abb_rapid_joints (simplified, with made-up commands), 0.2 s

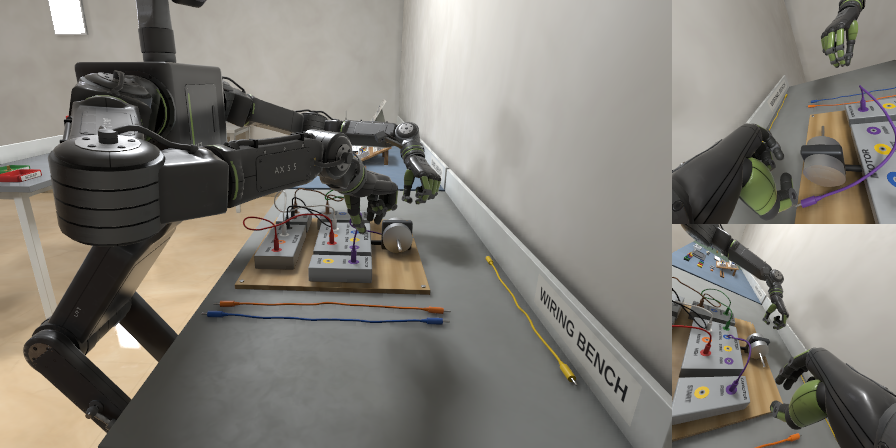R joints 71 63 -78 121 82 -35 4, 441 -112 154, 10 30 -95, 58 76 30, 23, tips 15 28 125, 24 65 125, 7 66 125, -10 40 66, -22 39 59. L joints 66 42 -66 65 118 -65 -47, 562 182 99, -16 -32 -93, -50 84 -21, 10, tips 17 -29 106, 18 -65 108, 6 -43 74, -10 -40 66, -22 -39 60. Torso joints 414. Base. Camera 429 -852 407, -6 94 -33, 100 7 0
T_ROB_R: MoveAbsJ [70.9,63.0,-78.2,120.8,82.1,-35.0,4.2], v10, fine, tool0;
T_ROB_R: g_MoveTo 22.6;
T_ROB_R: Set_thumb [15.0,28.1,124.9];
T_ROB_R: Set_index [23.9,65.5,125.5];
T_ROB_R: Set_middle [6.6,65.8,125.3];
T_ROB_R: Set_ring [-9.7,40.0,66.0];
T_ROB_R: Set_little [-21.7,39.2,59.2];
T_ROB_L: MoveAbsJ [65.8,42.2,-65.6,65.4,117.9,-64.8,-47.2], v10, fine, tool0;
T_ROB_L: g_MoveTo 9.8;
T_ROB_L: Set_thumb [17.2,-29.2,105.9];
T_ROB_L: Set_index [17.6,-64.9,107.7];
T_ROB_L: Set_middle [6.3,-43.1,74.0];
T_ROB_L: Set_ring [-9.9,-40.0,66.2];
T_ROB_L: Set_little [-21.5,-39.1,59.7];
Set_torso [414.3];
Set_base [0.0,0.0,0.0];

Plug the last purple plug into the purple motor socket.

T_ROB_R: MoveAbsJ [69.8,61.1,-76.9,121.3,71.3,-35.0,21.9], v100, fine, tool0;
T_ROB_R: g_MoveTo 22.3;
T_ROB_R: Set_thumb [15.2,28.2,124.9];
T_ROB_R: Set_index [23.9,65.5,125.4];
T_ROB_R: Set_middle [6.5,65.6,125.3];
T_ROB_R: Set_ring [-9.7,39.9,66.1];
T_ROB_R: Set_little [-21.6,39.3,59.3];
T_ROB_L: MoveAbsJ [67.5,38.4,-68.4,59.2,112.8,-68.3,-52.1], v200, fine, tool0;
T_ROB_L: g_MoveTo 11.0;
T_ROB_L: Set_thumb [17.2,-28.8,105.9];
T_ROB_L: Set_index [17.6,-65.8,108.3];
T_ROB_L: Set_middle [6.2,-43.2,74.7];
T_ROB_L: Set_ring [-9.9,-40.4,66.2];
T_ROB_L: Set_little [-21.3,-39.6,59.5];
Set_base [-0.1,0.0,0.0];
